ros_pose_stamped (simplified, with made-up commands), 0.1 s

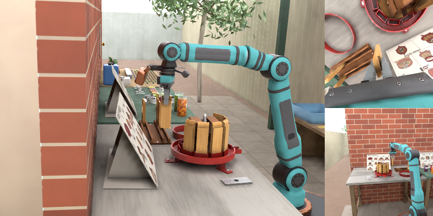R 763 63 221, 1 0 -100, 40 92 0, 15. Camera 1168 1720 594, -22 -95 -23, -98 22 4
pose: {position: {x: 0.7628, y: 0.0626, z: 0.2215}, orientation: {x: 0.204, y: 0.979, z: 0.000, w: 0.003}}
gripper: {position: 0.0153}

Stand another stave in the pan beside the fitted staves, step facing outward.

pose: {position: {x: 0.7554, y: 0.1176, z: 0.2211}, orientation: {x: 0.379, y: 0.925, z: 0.000, w: 0.002}}
gripper: {position: 0.0000}
